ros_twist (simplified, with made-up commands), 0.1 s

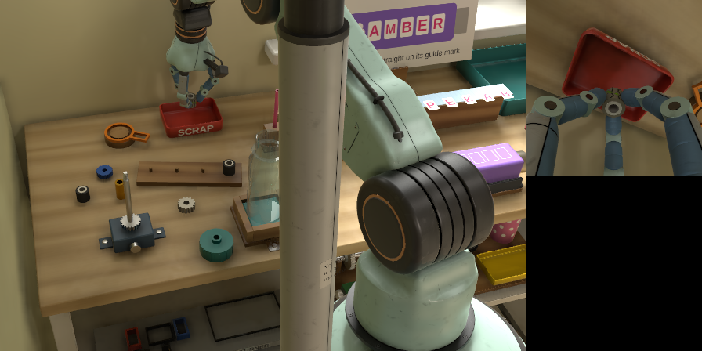R 659 -69 66, 7 -1 -100, 32 95 2, 19, tips 0 -18 146, 15 8 146, -16 8 146. Base. Camera -378 503 889, 60 -45 -66, -56 -83 5

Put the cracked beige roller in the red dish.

twist: {linear: {x: -0.008, y: 0.004, z: -0.093}, angular: {x: 0.04, y: 0.00, z: -0.36}}
gripper: {position: 0.004}
thumb: {thumb_x: 0.000, thumb_y: 0.000, thumb_z: 0.000}
index: {index_x: 0.000, index_y: 0.000, index_z: 0.000}
middle: {middle_x: 0.000, middle_y: 0.000, middle_z: 0.000}
cmd_vel: {linear: {x: 0.000, y: 0.000}, angular: {z: 0.00}}
